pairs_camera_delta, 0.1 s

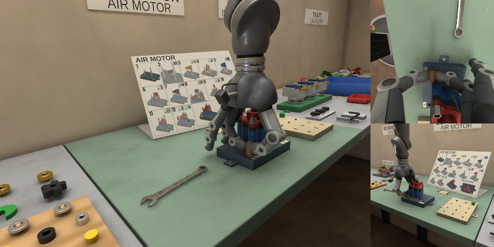R 144 61 510, 6 96 28, -63 -18 76, 8, tips 0 -18 158, 30 95 176, 0 14 160, -30 95 176. Base. Camera 250, -7 -96 -28

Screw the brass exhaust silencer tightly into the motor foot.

position x=+0 y=+0 z=+0 rotation rx=-0.1 ry=+0.2 rz=-0.1 grip=+3 thumb thumb_x=+0 thumb_y=-2 thumb_z=+0 index index_x=+0 index_y=+0 index_z=+0 middle middle_x=+0 middle_y=+2 middle_z=+0 ring ring_x=+0 ring_y=+1 ring_z=-1 | base forward=+0 left=+0 turn_left=+0.0
